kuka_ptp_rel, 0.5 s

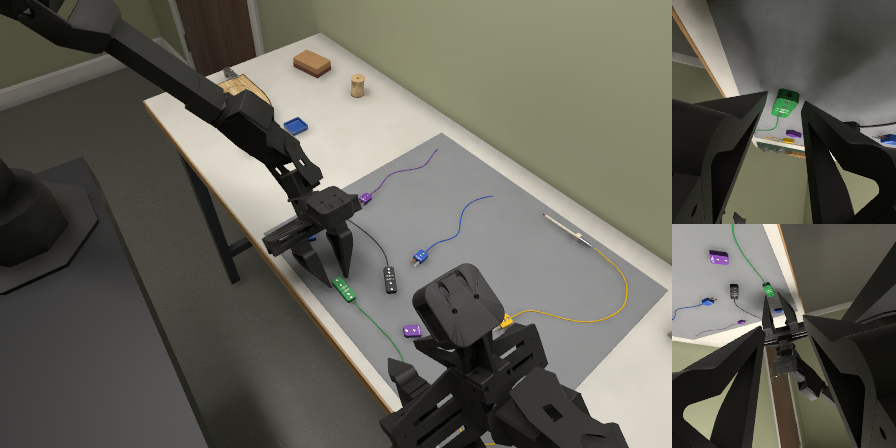R joints 41 23 95 55 41 -84, 391 -33 154, 1 73 -68, -100 1 -1, 32. L joints 27 33 107 65 39 -114, 427 154 18, 1 -65 -76, 100 3 -1, 28. Camera 243 -132 569, 34 52 -78, 83 -56 -1

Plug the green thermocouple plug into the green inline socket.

L: PTP_REL {A1 -5.62, A2 -12.39, A3 6.60, A4 -7.41, A5 5.95, A6 4.60}
L: GRIP(32.3)
